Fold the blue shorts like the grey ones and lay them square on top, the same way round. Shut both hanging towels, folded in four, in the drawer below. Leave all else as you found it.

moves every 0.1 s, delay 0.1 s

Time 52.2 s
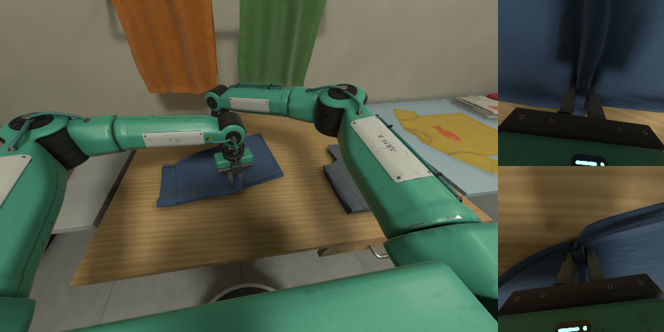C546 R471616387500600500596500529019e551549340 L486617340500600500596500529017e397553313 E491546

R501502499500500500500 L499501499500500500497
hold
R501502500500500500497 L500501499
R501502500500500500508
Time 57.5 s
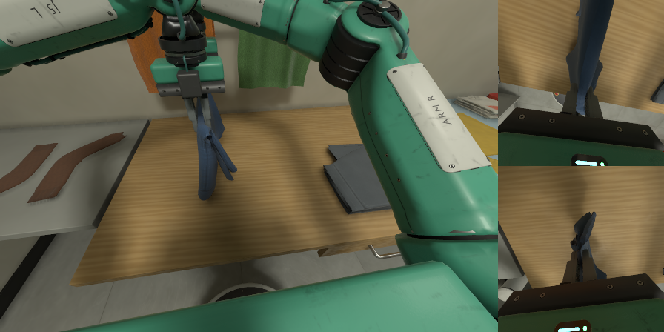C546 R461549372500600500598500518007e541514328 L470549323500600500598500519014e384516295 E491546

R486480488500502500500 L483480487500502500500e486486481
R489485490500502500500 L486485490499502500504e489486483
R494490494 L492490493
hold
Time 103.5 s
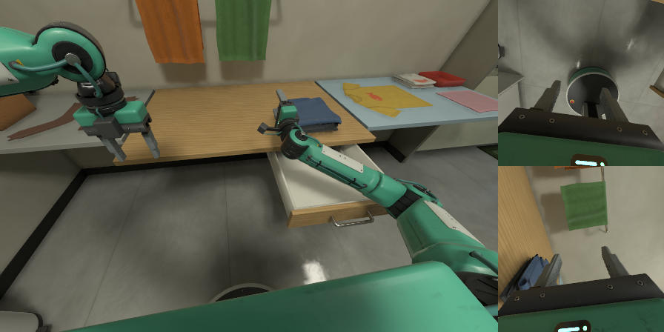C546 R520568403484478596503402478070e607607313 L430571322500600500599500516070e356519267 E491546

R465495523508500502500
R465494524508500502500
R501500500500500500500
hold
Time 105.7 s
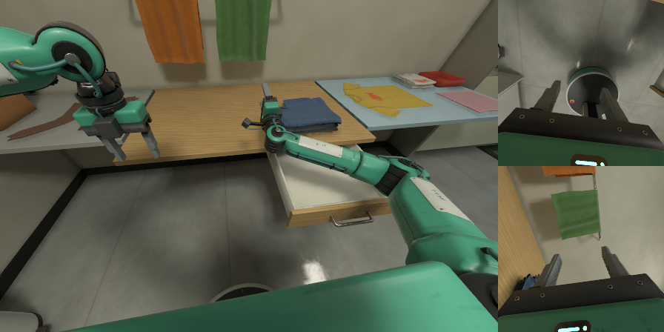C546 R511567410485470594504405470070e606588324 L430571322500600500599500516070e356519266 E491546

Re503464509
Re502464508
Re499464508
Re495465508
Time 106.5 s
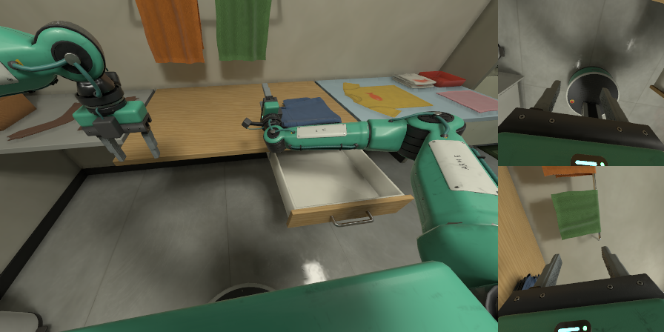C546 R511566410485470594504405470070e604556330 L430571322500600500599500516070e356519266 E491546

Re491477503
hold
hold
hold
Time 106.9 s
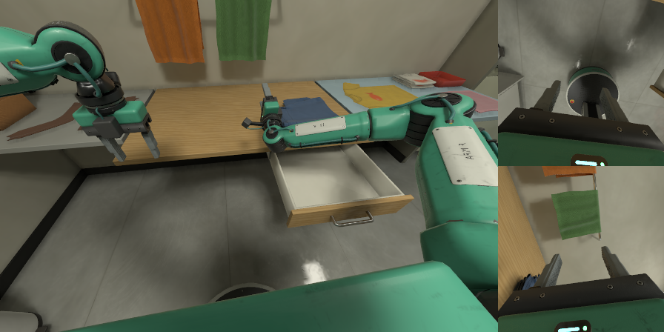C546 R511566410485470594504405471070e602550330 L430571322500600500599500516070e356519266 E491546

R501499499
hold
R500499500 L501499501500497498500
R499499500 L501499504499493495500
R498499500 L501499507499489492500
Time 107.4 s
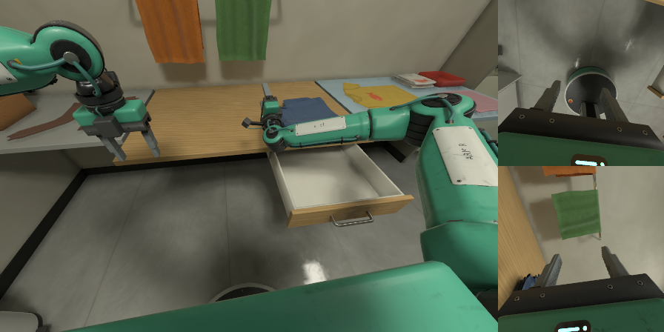C546 R511566410485470594504405471070e602550331 L430571323503600500598497521070e355520266 E491546

R497499501501500500500 L501499510498487490500
R496498502 L502499512498485489500
R496498502501500500500 L502499513498485489500e495506497
R497499501 L501498513499485489500
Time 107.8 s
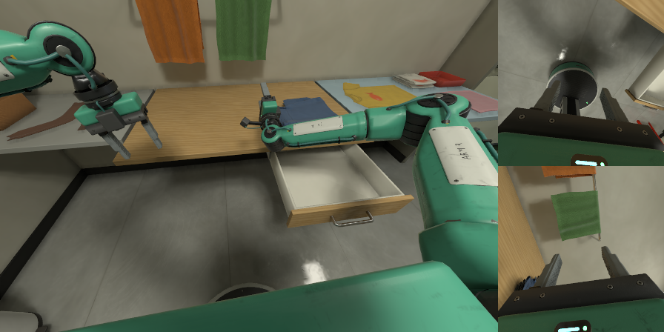C546 R509566411485469594504405470070e600551331 L431571329520598499589482541070e353523265 E491546

R497499501501500501500 L501498514499485489500
R497499501 L501499516498485489500
R496499502501500500500 L501499517498485489500
R496499502502500500500 L501498518499485489500
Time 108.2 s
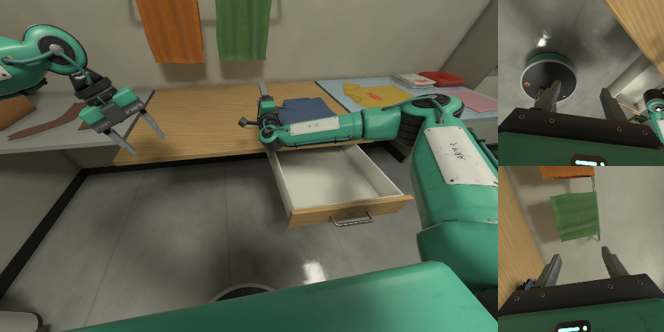C546 R508566412486468594505405468070e598551332 L431570336536593503574470561070e351527264 E491546

R496498502 L501497518499485489500
R496498501 L500497518498485489500
R497499501501500500500 L500498520498485489500e498507501
R497499502 L500498521499485489500e499505501
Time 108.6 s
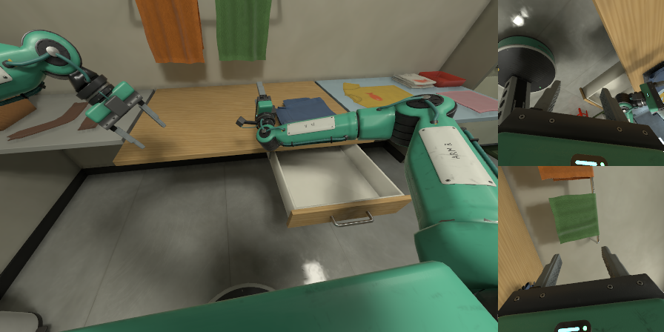C546 R506566413486466593505406467070e596552333 L431569345550586510552461576070e350531264 E491546

R497499503 L500498521499485489500
R496499502501499501500 L500498521498485489500
R495499502 L499497522498485489500
R496499502501500500500 L499497523499485489500
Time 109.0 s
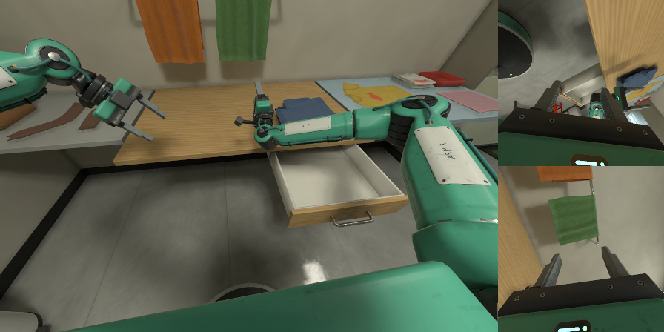C546 R504566415485465593506406466070e594553334 L430569355560577520526457586070e349534264 E491546

R496498502 L499497523499485489500
R496498502501500500500 L499497523498487487500
R496498502502500500500 L499497524497490486500e502510509
R496499502 L500496525497492484500e503512511
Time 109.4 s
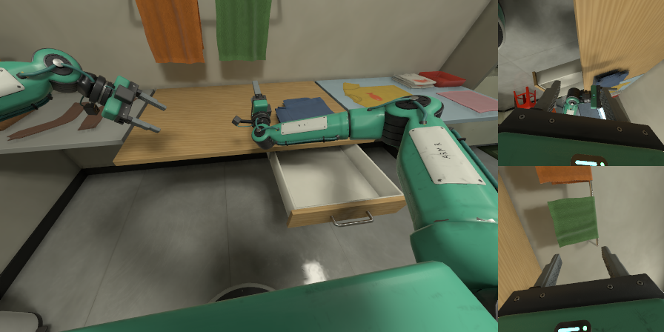C546 R502566416485464592505407464070e592553335 L429568366569566530501458591070e349538266 E491546

R496499502501500501500 L500496525497494483500e504515513
R495498503501500501500 L499496526496494483500
R495498503502500500500 L499495528496494483500
R496499502 L499496528496494483500
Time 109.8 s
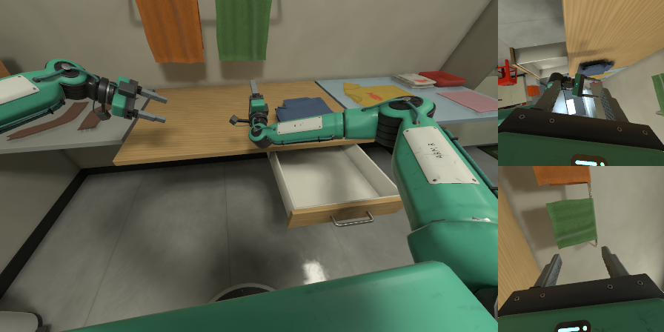C546 R499565417486462591506408462070e589554336 L429566378581548534482466592070e351544272 E491546

R496499502501500500500e490499503 L498496529496494483500
R495498503 L497495531497494483500
R495498503501500500500 L498495532497493483500
R495499503501500501500 L497496533496493483500
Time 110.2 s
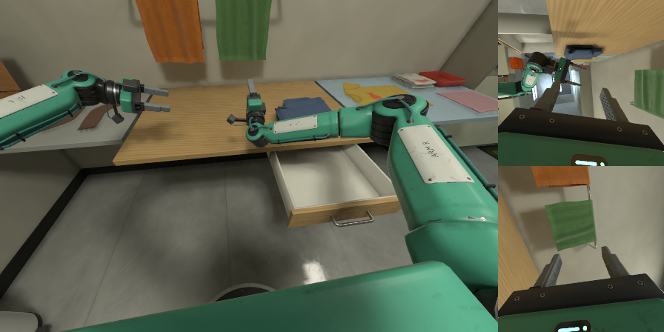C546 R497565419486460591506408461070e586554336 L427565392588528539466478591070e355553279 E491546

R495499503502500501500 L497495534496494482500
R495499503 L497495535497494482500e520518523
R495499503501500500500 L496496534497494484500e522518523
R496498502 L497495527497495487500e520515520
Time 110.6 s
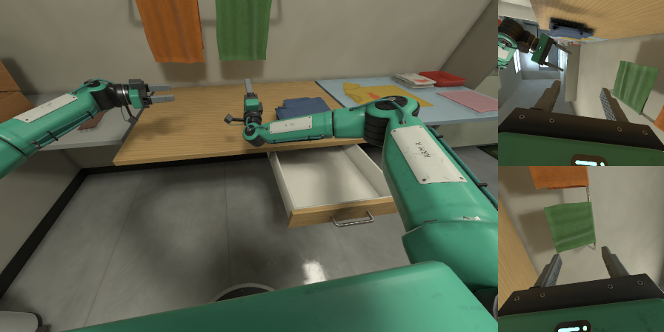C546 R494565421486458590506409459070e582555337 L425563407589507546454494589070e363561289 E491546

R497499501501500500500 L498497519498496490500
L499497509499497495500
L500498502
hold
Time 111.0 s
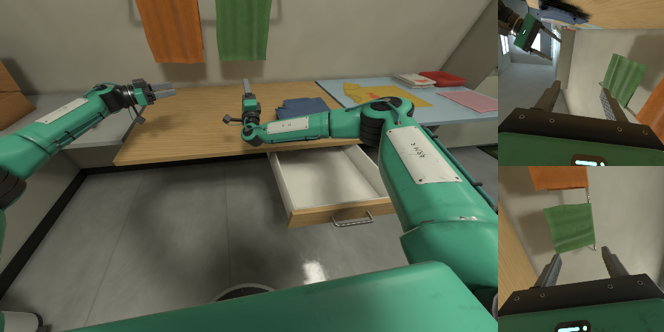C546 R493566421486458590506409458070e581555338 L424563412587500549451500587070e366564292 E491546

hold
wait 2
L502498499
hold
hold
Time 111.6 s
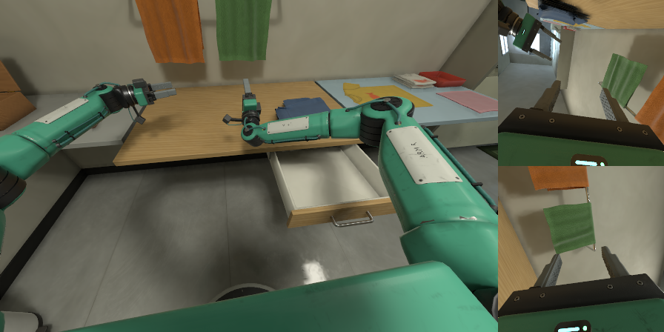C546 R493566421486458590506409458070e581555338 L424563413587500549451500587070e366564292 E491546

hold
B502501500
B506504500
R501499500 B513507500
B521511500
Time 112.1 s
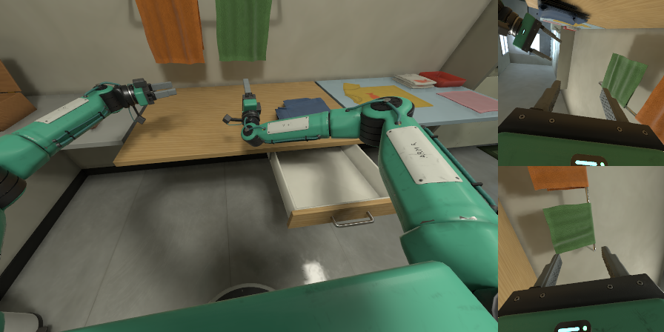C546 R493565422486458589506409458070e580555339 L424562413587500549451500587070e365564294 E491546

B528515501
B533519501
R499499499 B539521500
B544524500
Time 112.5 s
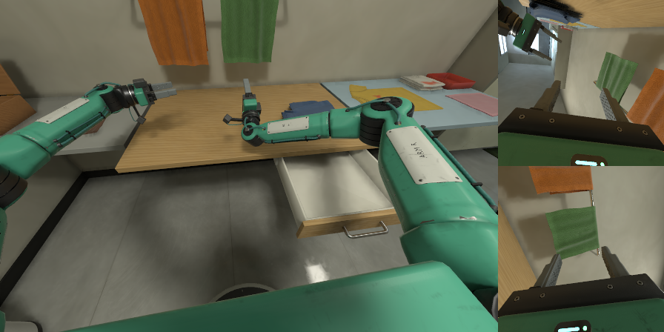C546 R493566422486458590506409458070e579555340 L424563413587500549451500587070e365564295 E491546

B547526500
B550528500
B553529501
B555530501
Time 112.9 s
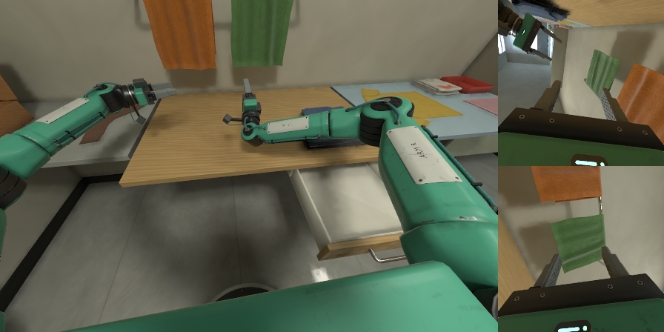C546 R493566422486458590506409458070e579555341 L424563413587500549451500587070e364564295 E491546

B556531501
B555531500
B553530500
B551528500
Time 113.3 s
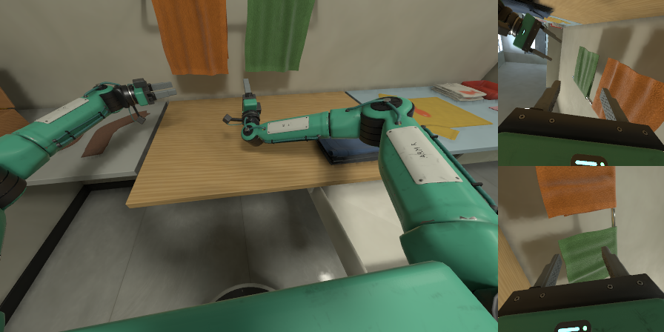C546 R493566421486458590506409458070e579555340 L424563413587500549451500587070e364564294 E491546

B549526501
B545524501
B539522500
B534519500
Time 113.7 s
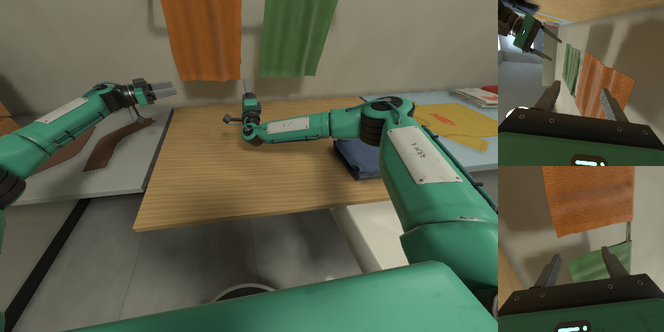C546 R493566421486458590506409458070e580555339 L424563412587500549451500587070e365564293 E491546

B528516500
B522512500
B515508500
B508504501
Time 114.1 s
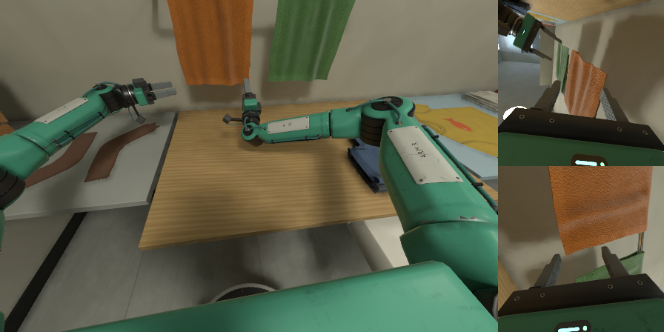C546 R494566421486458590506409458070e581555338 L425563412587500549451500587070e366564292 E491546

hold
hold
hold
hold
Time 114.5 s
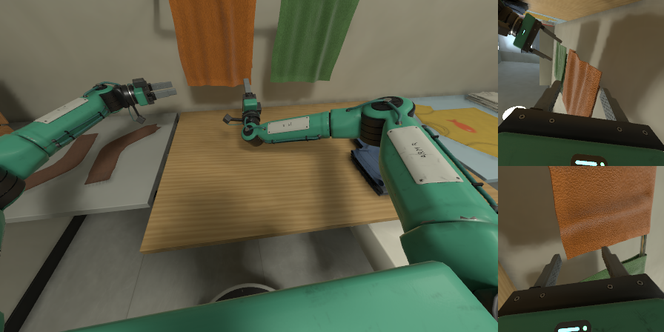C546 R493565421486458589506409458070e581555338 L424562412587500549451500587070e366564292 E491546

hold
hold
hold
E502498
E512485
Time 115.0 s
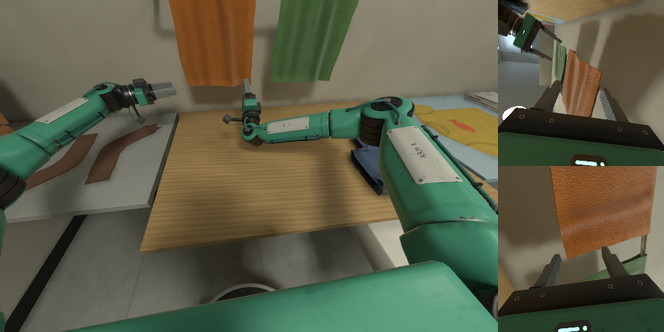C546 R493566421486458590506409458070e581555338 L424563413587500549451500587070e366564292 E491546

E527465
E536452
E531459
hold
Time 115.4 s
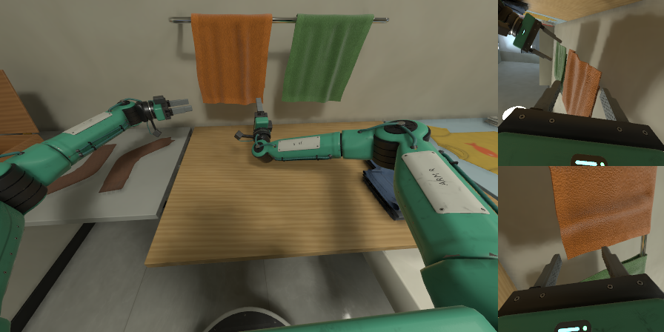C538 R514569419496458591502409458070e593559327 L445566418592500540460500592070e374568305 E498538

hold
hold
hold
hold
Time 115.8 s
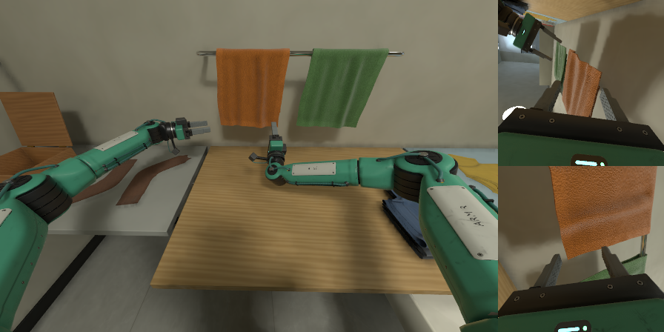C535 R523570418500458591500409458070e597560322 L453568420593500536464500593070e378569310 E500534

hold
R503501504502500500500 L503499504500499500500
R505502510505500500500 L506500510
R507503516508500500500 L510500515500498500500
R508502519510500500500 L512500518500497500500
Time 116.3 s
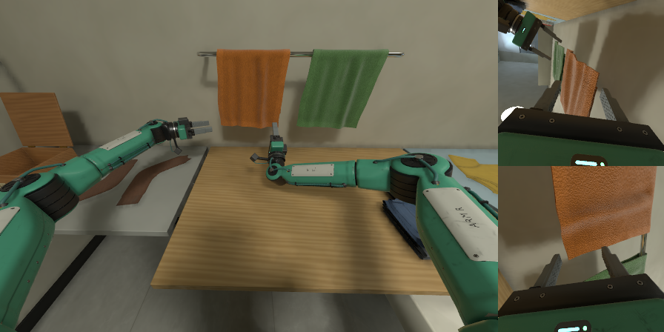C535 R525571423500452587500413452070e595563323 L456568424593500537463500593070e382569313 E500534

R507500519511500500500 L514500518501496500500
R506498518511500500500e477514507 L516500516501496500500
R503497517507500500500e478508506 L518500514
R501494517503500500500 L519499513500499500500
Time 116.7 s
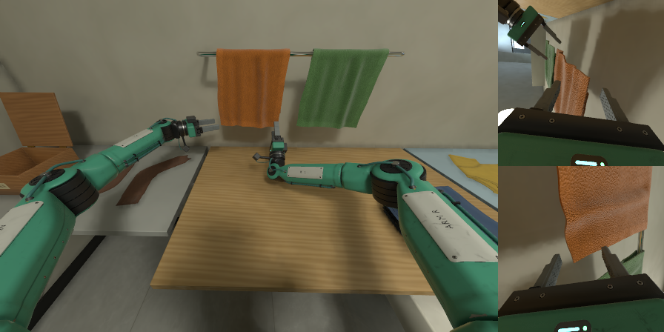C535 R527571431500439579500421439070e587568325 L462569432591500541459500591070e392569318 E500534

R502491516 L521499510
R502489515 L522499508
R501488511 L518499506
R500490507 L513499503
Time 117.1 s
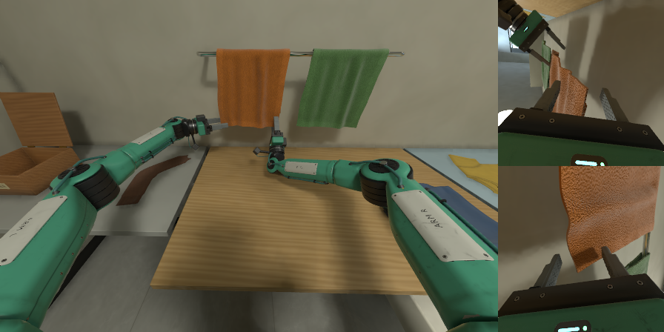C535 R527567438500439579500421439070e582568326 L471569437591500541459500591070e401569322 E500534

R501494503 L507499500
hold
R500498499
hold
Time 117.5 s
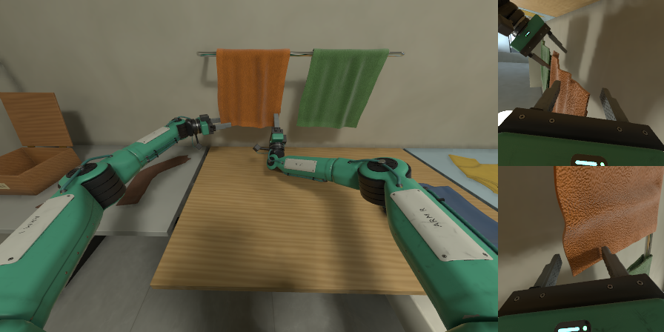C535 R527566439500439579500421439070e581567326 L472569437591500542458500591070e403569322 E500534

hold
hold
R500499498
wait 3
R500499498501500500495 L500498497500500500495
hold
R500499499500500500500 L501499498500500500495
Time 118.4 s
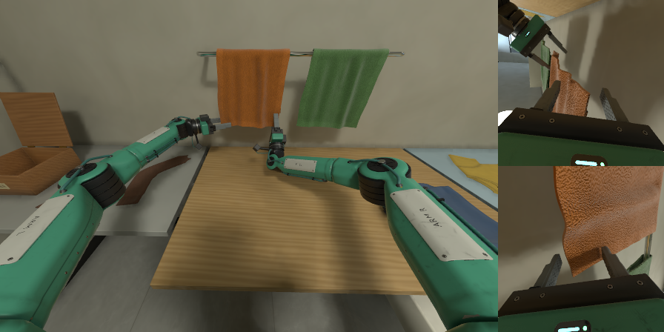C535 R527566439500438579500421438065e581568326 L472569437591500542458500591065e402569322 E500534

R501499499500500500495
L501499498500500500495
R500499498500500500495
L500498498500500500495
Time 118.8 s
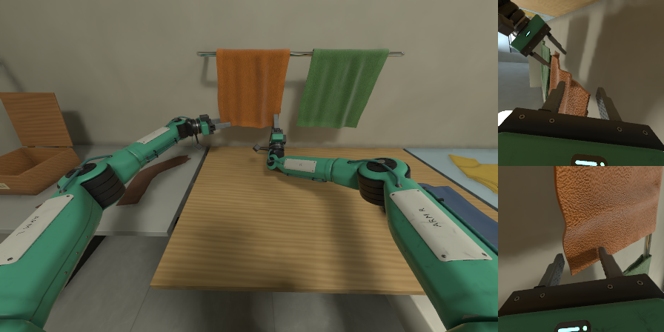C535 R527566439500438579500421438055e581568326 L472569437591500542458500591054e402569322 E500534

R501498499500500500495
L500499498500500500495
R501499499500500500495
L501499498500500500495
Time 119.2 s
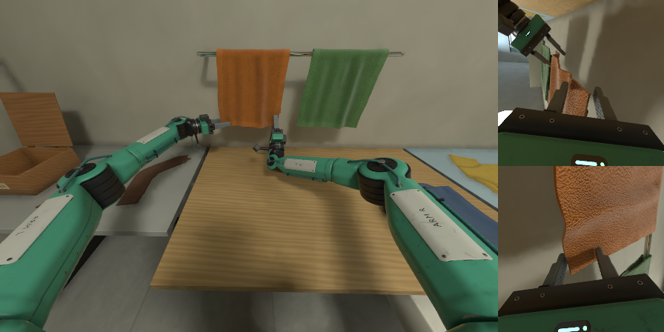C535 R527566439500438579500421438045e581568326 L472569437591500542458500591044e402569322 E500534

R500499498500500500495
L501498498500500500495
R500499499500500500495
L500499499501500500495
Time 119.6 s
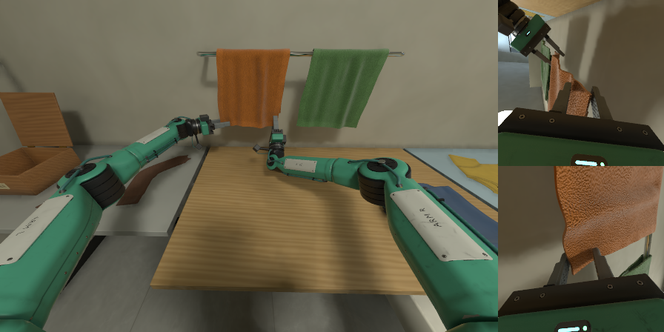C535 R527566439500438579500421438035e581568326 L472569437591500542458500591034e402569322 E500534

R500499499500500500495 L500499499
L501499498500500500495
R501498498500500500495
L500498498500500500495
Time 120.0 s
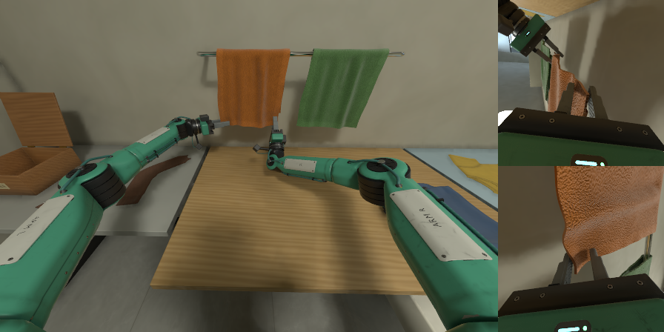C535 R527566439500439579500421439025e581567326 L472569437591500542458500591024e402569322 E500534

R501499499500500500495
R500499499 L500499498500500500495
R500499499500500500495
L500499498500500500495
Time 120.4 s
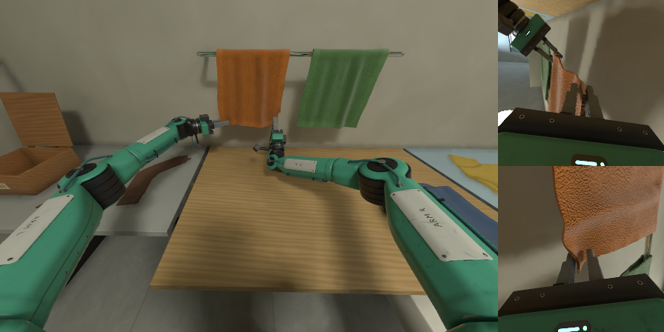C535 R527566439500439579500421439015e581567326 L472569437591500542458500591014e402569322 E500534

R501498498500500500495
L501498498500500500497
R501499499501500501497
R500499499 L501499498500500501497
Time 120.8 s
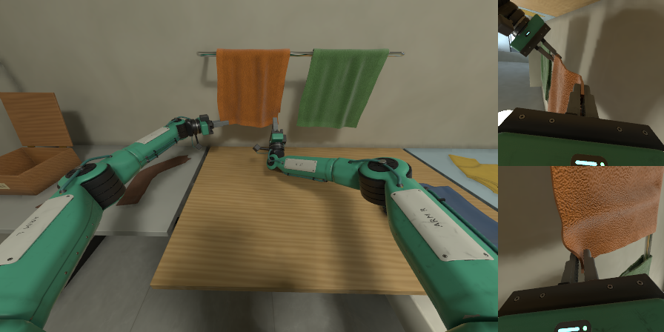C535 R527566439500439579500421439005e581568326 L472569437591500542458500591004e402569322 E500534

R500499499500500500497
hold
L500498498500500500505
R500499498
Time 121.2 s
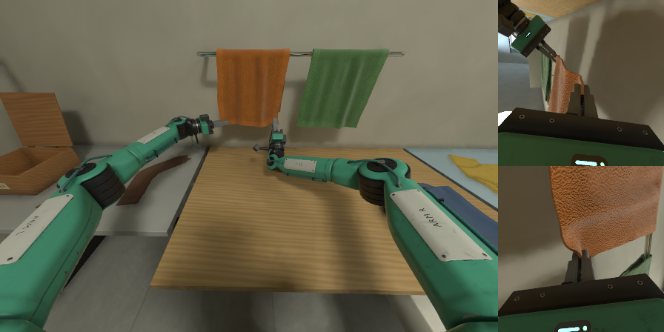C535 R527566439500438579500421438003e581568326 L472569437591501542458500591003e402569322 E500534

hold
R500499499500500500505
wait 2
R501499498
hold
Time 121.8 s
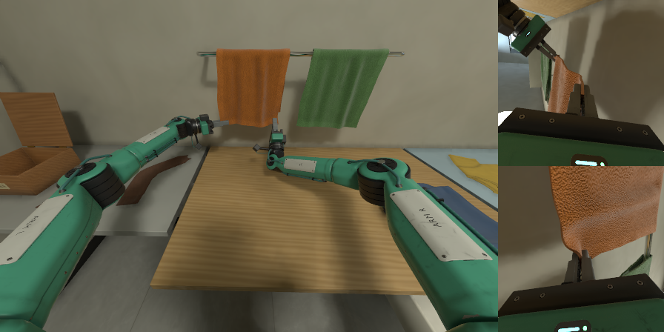C535 R527566439500439579500421439003e581568326 L472569437591501542458500591003e402569322 E500534

hold
hold
R500498491498500500500 L500499491497500498500
R501498483496500500500e514490497 L500498483493501497500
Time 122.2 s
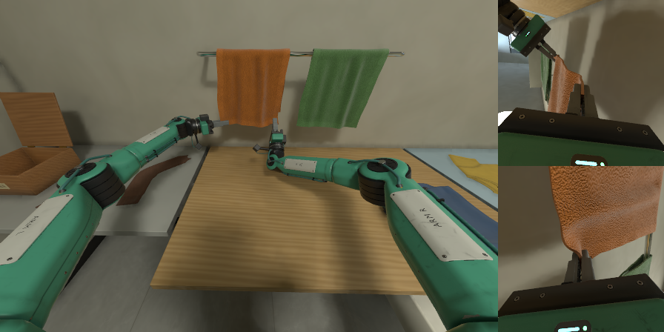C535 R527566438500440580500420440003e583567326 L472569436591500542458502591003e400569321 E500534

R501496474494500500500 L499496474488503495500
R500495468492500500500 L500495469485504494500e475495489
R501495466491500500500 L500496467484504494500e475493489
R501495467491500500500 L500494467483505494500
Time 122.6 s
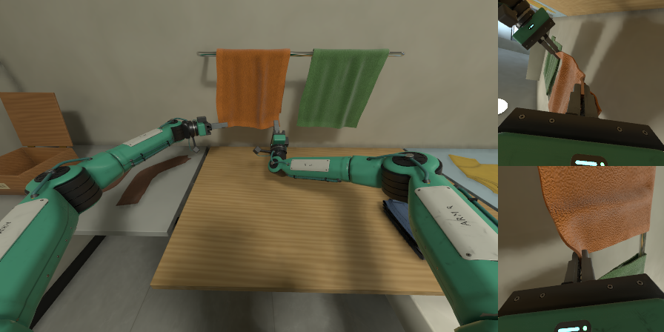C535 R527565426500450586500414450003e595560323 L472568424593501537464524590003e388567316 E500534

R501495468491500500500 L499495468483505494500
R501494469490500500500 L500493469483504494500
R500492470489500500500e516484491 L500493470483503495500
R500492471489500500500e514482491 L500492471483503496500
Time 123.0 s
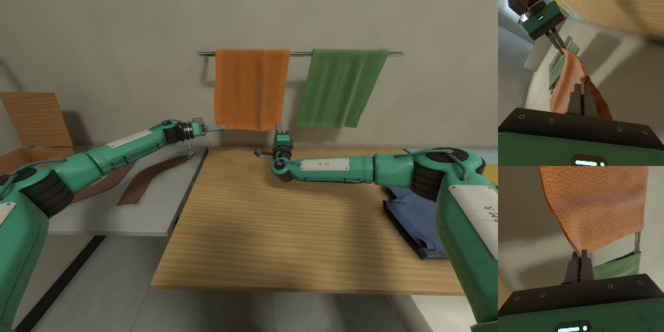C535 R527563412500464593500407464003e605554318 L472565411595501532472550582003e377564310 E500534

R500491473488500500500 L500491472482503497500
R501490474487500501500 L500490473481502499500
R501489474487500501500 L500488473482502499500
R500488474488500500500e508481491 L500487473482502499500
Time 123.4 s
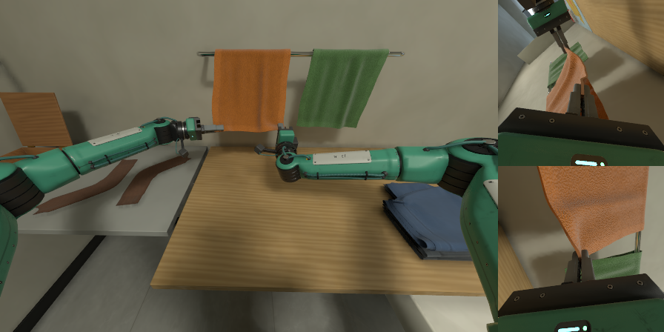C535 R527559401500482598500402482003e612547313 L472561399596506528476571566003e370556304 E500534

R500486475488501500500 L500487474482502499500
R500486475487500500500 L500486474482502499500e493477490
R500487474487500500500 L500487474482502499500e494477490
R501488474487500500500 L501487473482502499500
